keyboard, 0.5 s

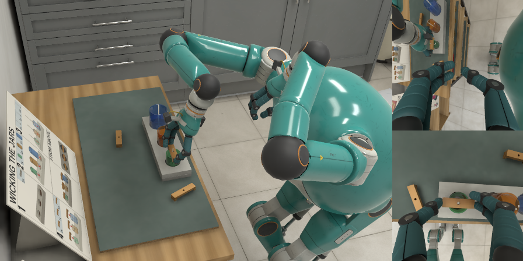R -27 958 1068, -38 92 -8, -39 -8 92, 53, tips 0 -36 146, 12 30 146, -12 38 147. L 206 792 1045, -42 89 19, 89 36 28, 12, tips 0 15 145, 12 -14 147, -12 -15 147. Camera 1040, 3 64 77, 100 -4 0

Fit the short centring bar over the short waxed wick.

R> f2 z5 thumb 0 -9 1 index 0 3 0 middle 0 11 1 L> x1
